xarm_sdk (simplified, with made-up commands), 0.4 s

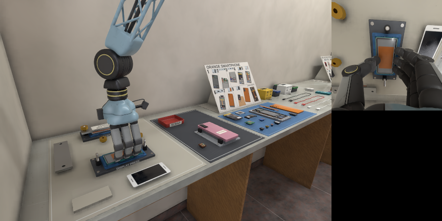R 749 66 42, 0 0 -100, -98 21 0, 34, tips 0 -29 176, 30 28 178, 0 28 178, -30 28 178. Base. Camera 278 323 358, 68 -66 -33, -70 -71 -1
arm.set_servo_cartesian([749.4, 66.0, 42.0, 179.8, 0.1, -102.2])
arm.set_gripper_position(190)
arm.move_thumb(0.0, -29.4, 175.8)
arm.move_index(30.3, 28.0, 177.9)
arm.move_middle(0.0, 27.9, 177.9)
arm.move_ring(-30.3, 28.1, 177.6)
base.move(0.0, 0.0, 0.0)

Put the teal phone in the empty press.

arm.set_servo_cartesian([748.5, 66.1, 38.8, 179.8, 0.1, -102.1])
arm.set_gripper_position(268)
arm.move_thumb(0.0, -38.5, 175.8)
arm.move_index(30.3, 33.5, 178.0)
arm.move_middle(0.0, 32.8, 178.1)
arm.move_ring(-30.3, 32.3, 177.8)
base.move(0.2, 0.0, 0.0)
